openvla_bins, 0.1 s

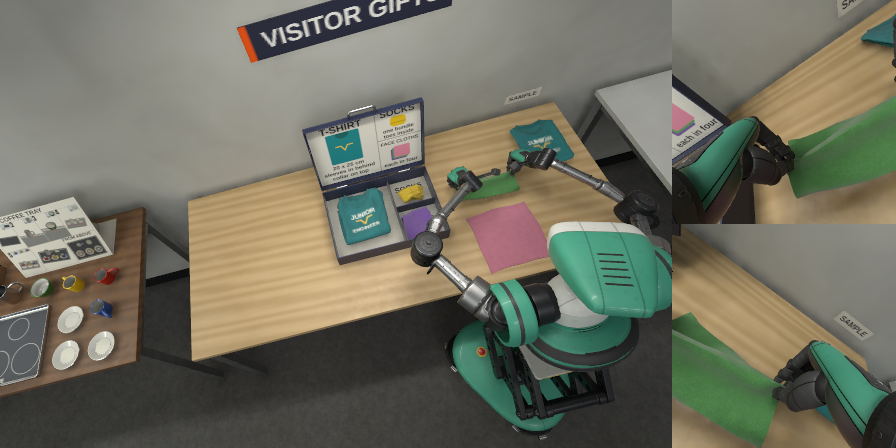R 725 -224 1598, 7 48 87, -22 -85 48, 1, tips 15 34 125, 21 51 126, 2 49 126, -12 47 121, -28 49 110. L 524 -163 1600, 25 43 87, 23 85 -48, 0, tips 15 -40 124, 23 -52 126, 4 -53 125, -13 -47 122, -28 -49 109. Base. Camera 2270, -16 -46 -87

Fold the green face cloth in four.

128 129 122 128 128 128 0 128 128 128 128 128 128 128 128 128 128 128 128 128 128 128 128 128 122 128 128 128 0 128 128 128 128 128 128 128 128 128 128 128 128 128 128 128 128 128 128
